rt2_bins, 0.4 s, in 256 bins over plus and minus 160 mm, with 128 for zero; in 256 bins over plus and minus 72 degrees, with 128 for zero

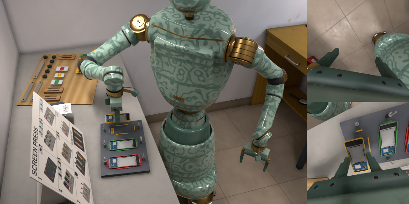R 434 -166 882, -1 -1 -100, 80 60 -1, 51. L 84 407 528, 1 0 -100, 0 -100 0, 110. Base. Camera 1240 458 1744, -69 -38 -61, -48 88 0

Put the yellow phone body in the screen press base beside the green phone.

0 132 142 102 128 128 128 146 128 128 128 128 128 128 0 128 128 128
